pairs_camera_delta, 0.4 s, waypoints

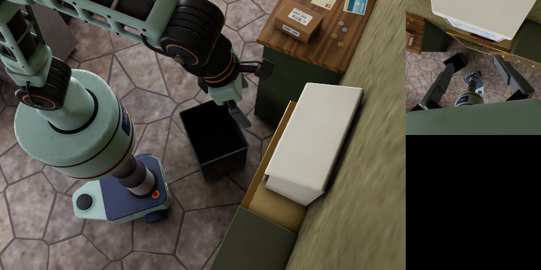R 84 -65 656, 43 35 83, 1 92 -40, 80. Camera 2189, -8 -36 -93

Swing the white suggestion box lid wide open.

position x=+43 y=+21 z=+70 rotation rx=-3.9 ry=+30.5 rz=+4.8
